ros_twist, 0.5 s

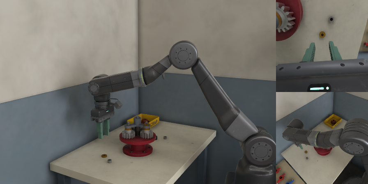R 681 47 905, -1 -1 -100, 12 99 -1, 36. Base. Camera 103 1085 1347, 36 -91 -21, -93 -37 -1

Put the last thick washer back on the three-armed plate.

twist: {linear: {x: 0.003, y: 0.001, z: -0.114}, angular: {x: 0.00, y: 0.00, z: 0.00}}
gripper: {position: 0.036}
cmd_vel: {linear: {x: 0.000, y: 0.000}, angular: {z: 0.000}}
